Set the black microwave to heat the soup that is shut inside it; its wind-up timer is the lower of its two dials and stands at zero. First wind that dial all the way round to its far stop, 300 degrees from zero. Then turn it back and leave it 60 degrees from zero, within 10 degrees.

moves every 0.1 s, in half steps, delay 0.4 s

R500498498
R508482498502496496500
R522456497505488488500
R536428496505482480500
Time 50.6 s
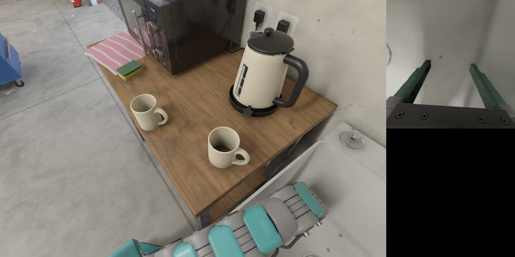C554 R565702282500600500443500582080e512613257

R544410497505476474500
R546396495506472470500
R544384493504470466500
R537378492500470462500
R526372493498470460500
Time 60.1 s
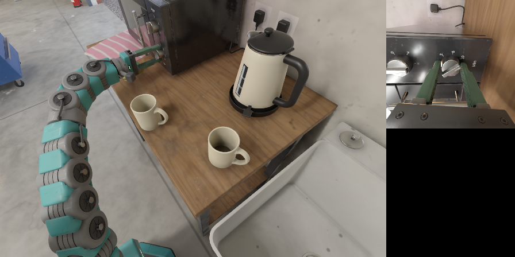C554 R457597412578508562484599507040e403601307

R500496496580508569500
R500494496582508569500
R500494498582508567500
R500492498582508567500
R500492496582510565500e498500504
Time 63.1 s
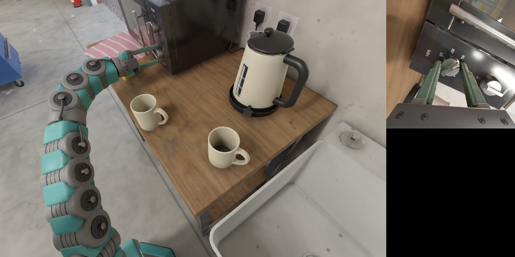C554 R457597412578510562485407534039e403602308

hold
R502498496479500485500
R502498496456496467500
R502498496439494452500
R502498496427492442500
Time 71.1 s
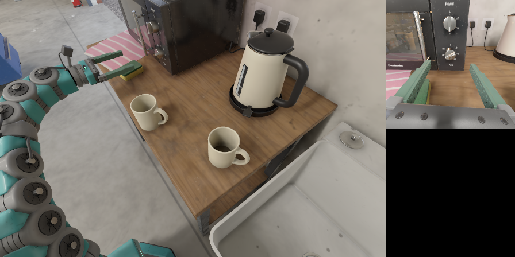C554 R432590392579511561560511421080e386592289

hold
hold
hold
hold
hold
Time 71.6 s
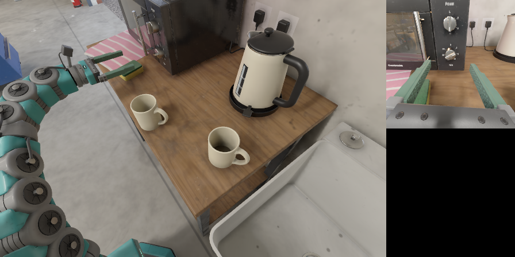C554 R432590392579511561560511421080e386592289

hold
hold
hold
hold
hold
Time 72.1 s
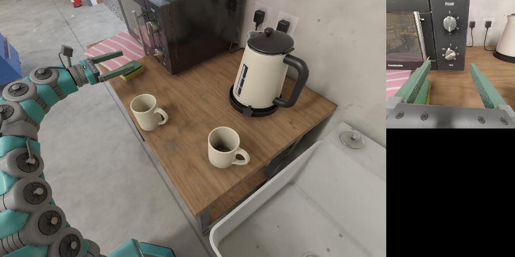C554 R432590392579511561560511421080e386592289

hold
hold
hold
hold
hold
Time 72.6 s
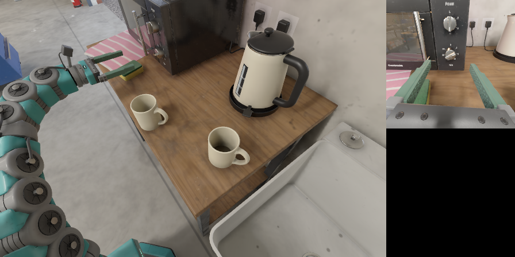C554 R432590392579511561560511421080e386592289

done
